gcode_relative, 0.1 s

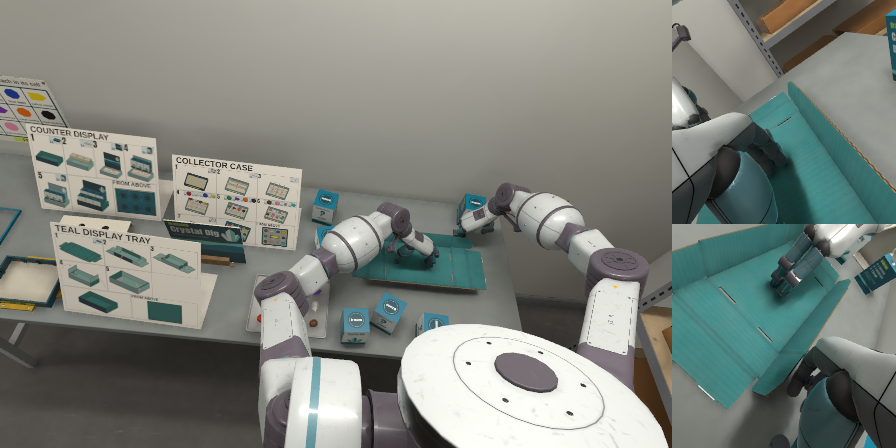R 816 -351 39, 23 -31 -92, -8 94 -33, 32, tips 24 22 137, 24 94 138, 8 54 93. L 675 -120 23, 1 -1 -100, 0 100 -1, 87, tips 22 -4 154, 30 -112 154, 6 -111 155. Base. Camera -90 224 1269, 58 -4 -81, 6 -99 9

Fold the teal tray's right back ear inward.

T1 G91 G1 X-13.3 Y-1.9 Z3.6 A0.0 B0.0 C0.0 S32.0
T2 G91 G1 X0.0 Y0.0 Z0.0 A0.0 B0.0 C0.0 S91.3
